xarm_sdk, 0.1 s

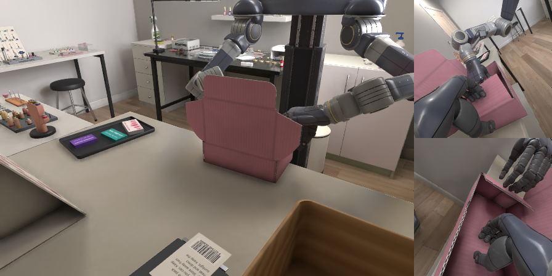R 513 -61 800, -6 -11 -99, 27 96 -13, 26, tips 15 27 124, 21 67 125, 4 67 125, -13 68 122, -27 69 109. L 519 97 875, 0 -33 -94, -1 94 -33, 52, tips 15 -13 124, 21 -78 125, 4 -82 125, -12 -82 122, -27 -84 109. Base. Camera 1248 235 1242, -78 -43 -45, -47 88 -2
right.set_servo_cartesian([513.1, -61.1, 799.6, -172.7, -1.5, 164.1])
right.set_gripper_position(226)
right.move_thumb(15.1, 26.6, 124.0)
right.move_index(21.0, 67.0, 125.2)
right.move_middle(4.0, 67.1, 125.2)
right.move_ring(-12.6, 67.6, 121.9)
right.move_little(-27.2, 69.3, 108.7)
left.set_servo_cartesian([519.4, 96.6, 874.9, -160.8, -0.3, -179.7])
left.set_gripper_position(462)
left.move_thumb(15.1, -12.9, 124.5)
left.move_index(20.7, -77.9, 125.3)
left.move_middle(4.2, -82.2, 125.1)
left.move_ring(-12.3, -82.0, 121.8)
left.move_little(-27.4, -83.6, 109.0)
base.move(0.0, 0.0, 0.0)

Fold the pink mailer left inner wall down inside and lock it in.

right.set_servo_cartesian([511.3, -62.1, 792.4, -171.8, -1.8, 164.3])
right.set_gripper_position(280)
right.move_thumb(15.3, 27.3, 124.0)
right.move_index(21.9, 74.4, 127.2)
right.move_middle(4.0, 71.1, 127.2)
right.move_little(-27.2, 69.1, 108.8)
left.set_servo_cartesian([519.1, 87.3, 865.9, -165.7, 0.1, -179.7])
left.set_gripper_position(486)
left.move_thumb(15.2, -12.7, 124.5)
left.move_index(20.7, -83.9, 125.3)
left.move_middle(4.2, -81.9, 125.2)
left.move_ring(-12.3, -82.3, 121.8)
left.move_little(-27.7, -84.5, 109.2)
base.move(0.1, -0.1, 0.0)
